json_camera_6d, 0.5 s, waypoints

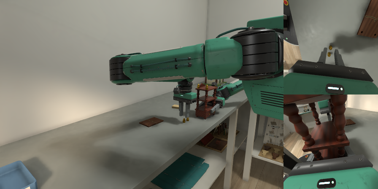R 363 82 1033, -72 43 -55, -66 -16 73, 72. L 222 104 951, 3 97 23, -66 -16 73, 26. Base. Camera 371, -3 -97 -23
{"right": {"position": [0.363, 0.082, 1.033], "rotation": [-0.225, -0.891, -0.395, -0.662, -0.158, 0.733], "gripper": 0.072}, "left": {"position": [0.222, 0.104, 0.951], "rotation": [-0.750, 0.172, -0.639, -0.661, -0.157, 0.734], "gripper": 0.026}, "base": [0.000, 0.000, 0.000]}

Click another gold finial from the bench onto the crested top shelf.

{"right": {"position": [0.363, 0.086, 1.033], "rotation": [-0.215, -0.890, -0.402, -0.663, -0.169, 0.729], "gripper": 0.062}, "left": {"position": [0.222, 0.122, 0.955], "rotation": [-0.754, 0.174, -0.634, -0.656, -0.156, 0.738], "gripper": 0.026}, "base": [0.000, 0.000, 0.000]}
